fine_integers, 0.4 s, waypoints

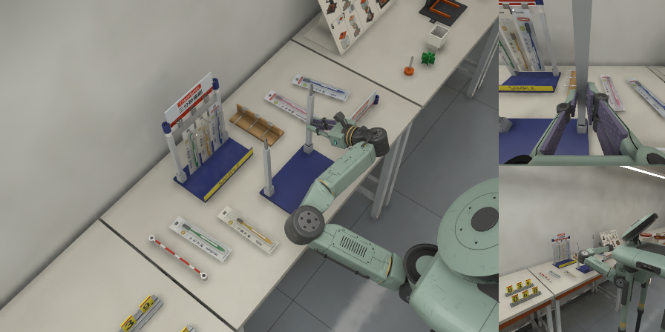R 772 -260 170, 93 0 -37, -1 -100 0, 15. Base. Camera 161 694 1611, 39 -40 -83, -78 -63 -6
77174,-25973,17037,26026,-101,17578,1526,0,0,0

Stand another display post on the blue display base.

77190,-25984,16062,26025,-104,17584,22,3,2,0
